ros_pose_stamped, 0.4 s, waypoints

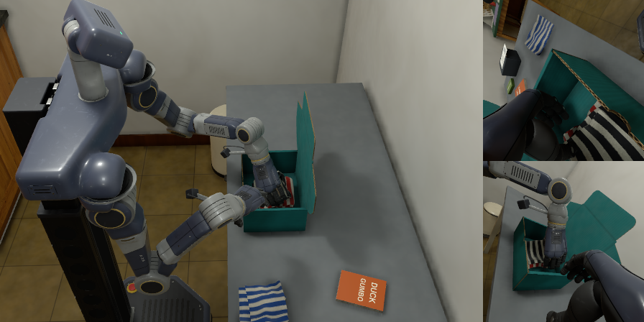R 390 -61 1003, 13 20 -97, 53 81 24, 62, tips 15 9 124, 21 85 125, 4 85 125, -13 86 122, -27 88 110. L 481 118 876, 42 22 -88, 1 97 24, 36, tips 15 -21 125, 21 -72 126, 4 -72 125, -12 -73 122, -28 -75 109. Base. Camera 351 -947 2044, 2 72 -69, 100 -3 0
right_pose: {position: {x: 0.3896, y: -0.0608, z: 1.0026}, orientation: {x: 0.284, y: 0.951, z: 0.118, w: 0.035}}
right_gripper: {position: 0.0616}
right_thumb: {thumb_x: 0.0147, thumb_y: 0.0087, thumb_z: 0.1244}
right_index: {index_x: 0.0211, index_y: 0.0852, index_z: 0.1253}
right_middle: {middle_x: 0.0038, middle_y: 0.0852, middle_z: 0.1252}
right_ring: {ring_x: -0.0129, ring_y: 0.0860, ring_z: 0.1216}
right_little: {little_x: -0.0273, little_y: 0.0882, little_z: 0.1095}
left_pose: {position: {x: 0.4806, y: 0.1178, z: 0.8757}, orientation: {x: 0.030, y: 0.969, z: 0.118, w: 0.214}}
left_gripper: {position: 0.0360}
left_thumb: {thumb_x: 0.0147, thumb_y: -0.0212, thumb_z: 0.1246}
left_index: {index_x: 0.0213, index_y: -0.0722, index_z: 0.1256}
left_middle: {middle_x: 0.0037, middle_y: -0.0722, middle_z: 0.1255}
left_ring: {ring_x: -0.0125, ring_y: -0.0732, ring_z: 0.1217}
left_little: {little_x: -0.0278, little_y: -0.0752, little_z: 0.1092}
base: {forward: 0.0000, left: 0.0000, turn_left: 0.000}

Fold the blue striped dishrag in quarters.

right_pose: {position: {x: 0.3897, y: -0.0604, z: 1.0026}, orientation: {x: 0.285, y: 0.950, z: 0.119, w: 0.035}}
right_gripper: {position: 0.0607}
right_thumb: {thumb_x: 0.0147, thumb_y: 0.0084, thumb_z: 0.1244}
right_index: {index_x: 0.0211, index_y: 0.0854, index_z: 0.1253}
right_middle: {middle_x: 0.0038, middle_y: 0.0843, middle_z: 0.1253}
right_ring: {ring_x: -0.0128, ring_y: 0.0856, ring_z: 0.1216}
right_little: {little_x: -0.0273, little_y: 0.0889, little_z: 0.1096}
left_pose: {position: {x: 0.4804, y: 0.1189, z: 0.8830}, orientation: {x: 0.029, y: 0.972, z: 0.110, w: 0.207}}
left_gripper: {position: 0.0372}
left_thumb: {thumb_x: 0.0149, thumb_y: -0.0209, thumb_z: 0.1246}
left_index: {index_x: 0.0213, index_y: -0.0723, index_z: 0.1256}
left_middle: {middle_x: 0.0038, middle_y: -0.0723, middle_z: 0.1254}
left_ring: {ring_x: -0.0124, ring_y: -0.0733, ring_z: 0.1217}
left_little: {little_x: -0.0277, little_y: -0.0754, little_z: 0.1091}
base: {forward: 0.0001, left: -0.0005, turn_left: 0.000}
